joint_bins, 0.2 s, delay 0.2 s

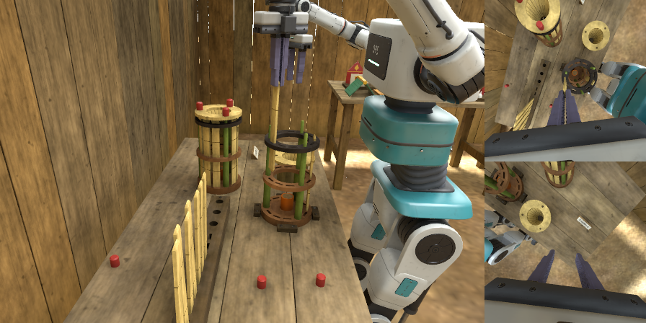R joints 118 90 -95 118 101 -110 -1, 321 -429 349, 0 0 -100, 51 -86 0, 54. L joints 136 17 -110 94 133 -84 7, 397 42 429, 0 0 -100, -87 -49 0, 5. Torso joints 389. Base. Camera 418 957 608, 7 -91 -41, -100 -8 2

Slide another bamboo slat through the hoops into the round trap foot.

128 128 128 128 128 128 128 107 121 127 121 137 120 142 133 0 128 128 128 128
